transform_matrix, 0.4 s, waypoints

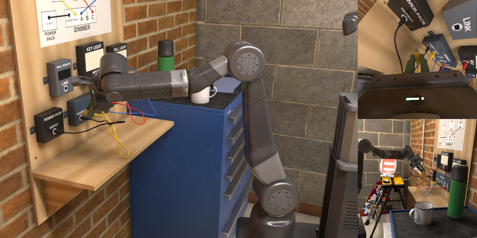R 661 -26 179, 52 -45 -73, 36 -66 66, 13. Base. Camera 188 1148 589, 15 -93 -33, -99 -16 1
matrix: 0.774 0.357 0.522 0.661 0.605 -0.660 -0.445 -0.026 0.186 0.661 -0.727 0.179; gripper: 0.013
base: 0.000 0.000 0.000

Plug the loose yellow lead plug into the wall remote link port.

matrix: 0.861 0.176 0.477 0.670 0.504 -0.409 -0.761 -0.023 0.061 0.895 -0.441 0.219; gripper: 0.000
